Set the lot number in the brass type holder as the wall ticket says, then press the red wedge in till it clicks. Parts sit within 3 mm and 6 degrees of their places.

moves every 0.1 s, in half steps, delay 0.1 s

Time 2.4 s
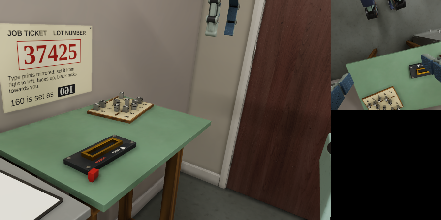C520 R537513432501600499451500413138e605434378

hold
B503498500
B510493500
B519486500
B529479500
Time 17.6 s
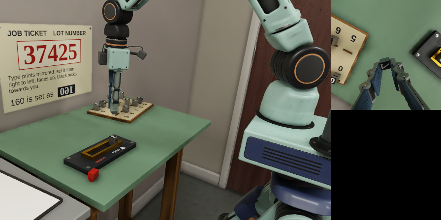C520 R466575453499600501550501413020e531453422

R511504386499450497500
R509506385498450499500
R508508395500454500500
R508510408500460500500
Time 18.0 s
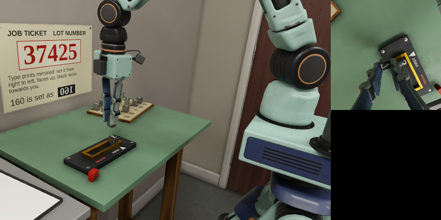C520 R469577428500600501578501438020e535450415

R507508437498474499500
R503504467498486499500
R501500490
hold
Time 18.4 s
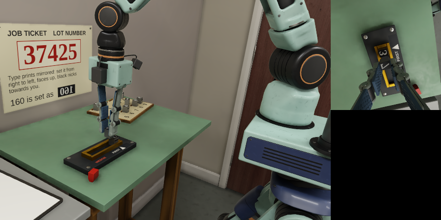C520 R470578419500600500586500449020e536450412

hold
R499508502499500502500
R499516502
R502520501
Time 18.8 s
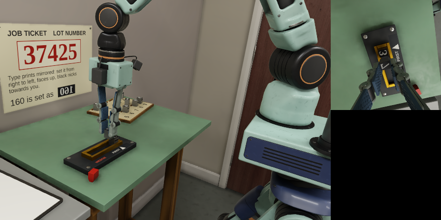C520 R470579419500600500586500449020e535450413

R500520500
R500518500
R500516500
R500512500
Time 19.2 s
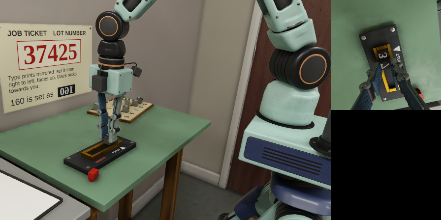C520 R470583419500600500586500449020e533452413

R501510503
R501506503
R501504503
hold
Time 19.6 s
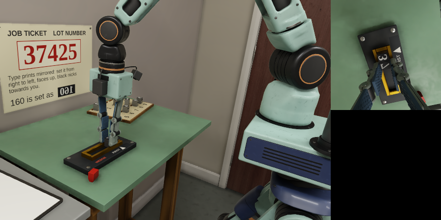C520 R470585420500600500586500449020e532453413

R500500500
hold
hold
R500500500500500500511
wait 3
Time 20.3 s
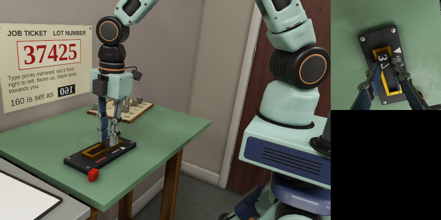C520 R470585420500600500586500449029e532453413

R500498500
R500490500
R500478500e513492494
R500468500
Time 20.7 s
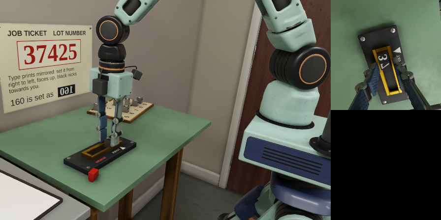C520 R470585420500600500586500449031e532453413

R501468504
R499476515500502500500
R498486537500510500500
R496496568501518498500
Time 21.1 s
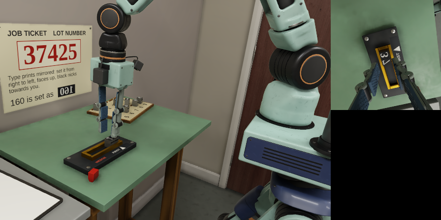C520 R470578421499600500586501448031e536450413

R495500595500524500500
R494502612500530500500
R494500618500532500500
R494500616500530500500e476518538
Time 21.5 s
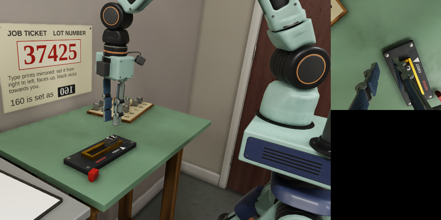C520 R469578441500600500575500434031e533451420

R494500616500530500500e476522538
R494500616500530500500e475524544
R494500616502530501500
R496500619502530501500
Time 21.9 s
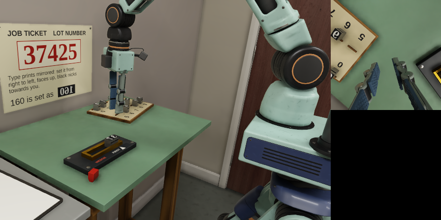C520 R467578466500600499558499418031e528456430

R494502616500530500500
R494502618500532500500
R493500616502532501500
R494500616502530501500
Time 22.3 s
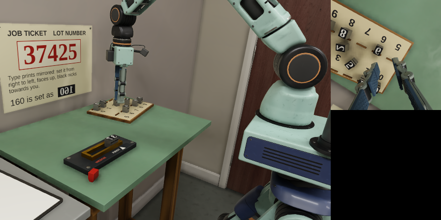C520 R466578492500600499537499407031e522464442

R494502616501530503500e481556561
R494506616501530503500e482564566
R495508610502528501500
R495510602502526501500
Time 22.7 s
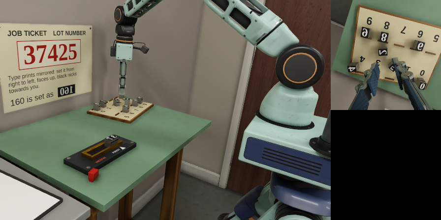C520 R464578518500600499514499401031e518477457

R497508579501522503500
R496506549501514503500
R497502520
R498500506
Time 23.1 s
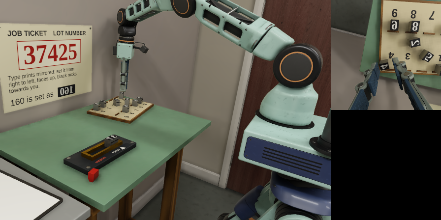C520 R463580536500600499497499400031e517491470

hold
hold
hold
R498508499501502498500
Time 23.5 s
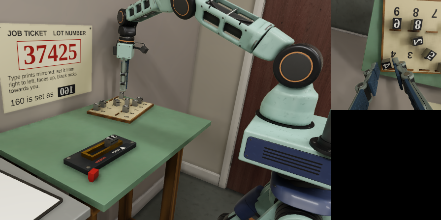C520 R463580536499600500497500400031e518491470

R496518501501504498500
R496526501500504500500
R498524499
R500518500
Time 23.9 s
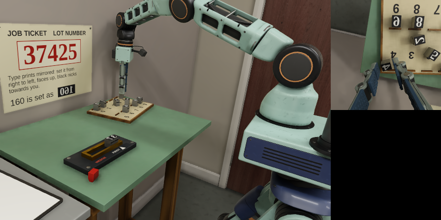C520 R463585536500600500495500400031e517494470

R498514499
R500508500
hold
hold
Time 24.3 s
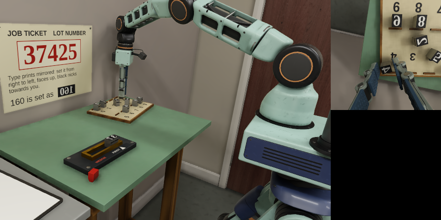C520 R462587536500600500495500400031e516494470

R500500500500500500479
hold
hold
hold
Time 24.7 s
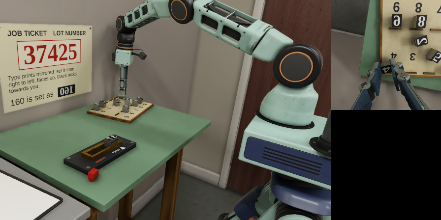C520 R462587536500600500495500400021e516494470

hold
hold
hold
hold
R500490500
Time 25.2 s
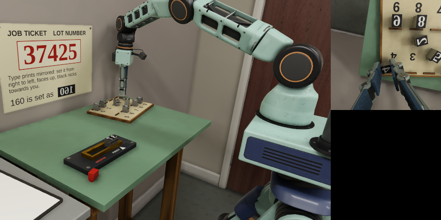C520 R462587536500600500495500400020e516494470

R500478500
R500460500
R500450500
R501456492500504500500
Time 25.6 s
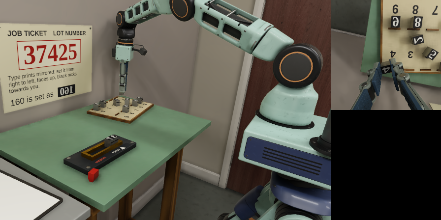C520 R462579536500600500495500400020e517491470

R501472477500512500500
R500486443498528499500
R500496411498542499500e486444422
R503498391501552498500
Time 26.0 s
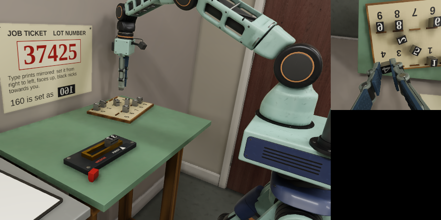C520 R463575527499600499480499402020e517484464

R504498381501556498500
R503498379498558499500
R504500381498560499500
R505500379499560497500
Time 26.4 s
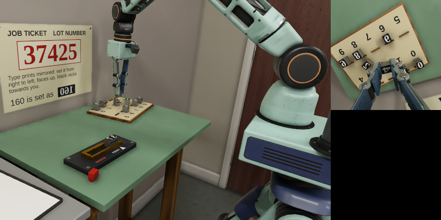C520 R464575502499600500440500420020e516471443

R504500377499560497500
R503500379498558499500e514478410
R503500379498560499500e516482410
R505500379498560499500e521484414
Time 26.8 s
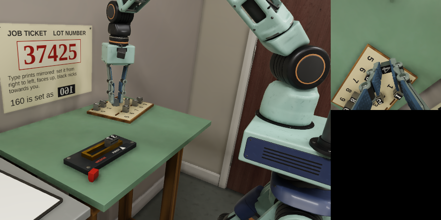C520 R465575475500600500411500454020e519464423

R503500379498560499500e524486415
R504500381498558499500e526492418
R505500379498558499500
R503502379498560499500
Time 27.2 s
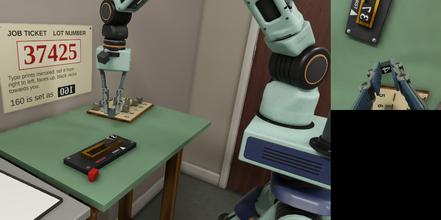C520 R466575448500600500400500498020e525461403

R502506380500560500500
R504510389500554500500
R504510402498548499500
R503508435498532499500
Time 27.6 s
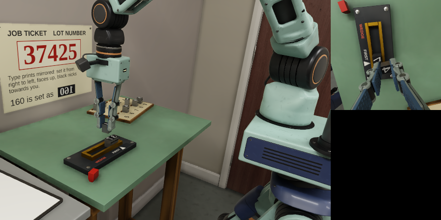C520 R467577420500600501410500544020e533462384

R501504465498518499500
hold
R499500497
hold
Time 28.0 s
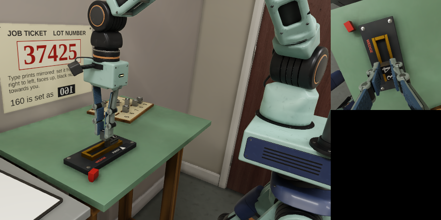C520 R467578416500600500414500551020e534463381

R500500500
hold
R499506502
R499516502500502500500e492512491
R499520502
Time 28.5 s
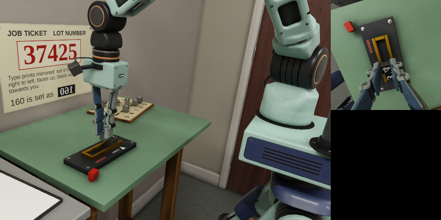C520 R467578416500600500414500551020e534463381

R500520500
R500518500
R500516500
R502512501
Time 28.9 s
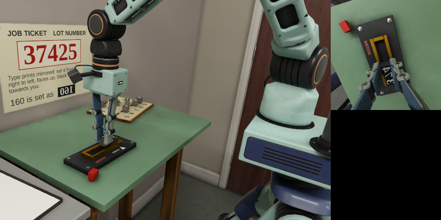C520 R467583416500600500414500552020e532466380

R501510503
R501506503
R501504503
hold
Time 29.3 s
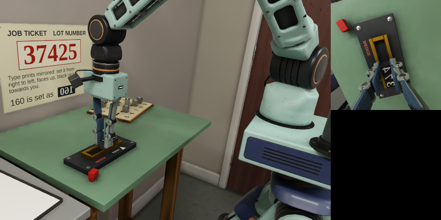C520 R468585416500600500414500551020e531466380

R500502500
hold
hold
R500502500500500500511
hold
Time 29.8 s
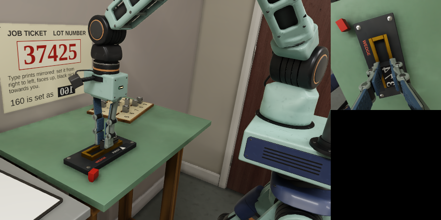C520 R468585416500600500414500552020e531467380

hold
hold
R500496500
R500490500
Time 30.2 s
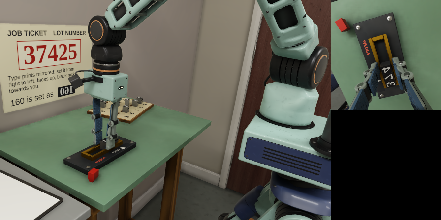C520 R468585416500600500414500552031e531467380

R500480500
R500468500
R501466504500496500500
R501474515500490500500
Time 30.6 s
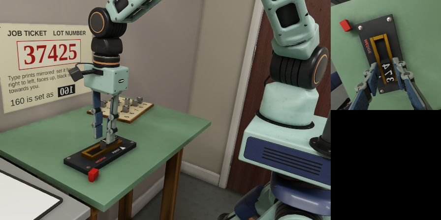C520 R468580416500600500414500551031e533464381

R500486542500476500500
R504496577500456500500
R504500607500438500500
R505500622500428500500e471490579
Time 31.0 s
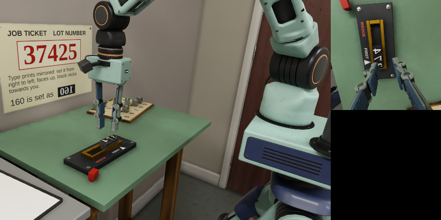C520 R468578429500600500404500528031e532461387

R505498628502424501500
R506498631502422501500
R508500632502422501500
R507500629502422501500
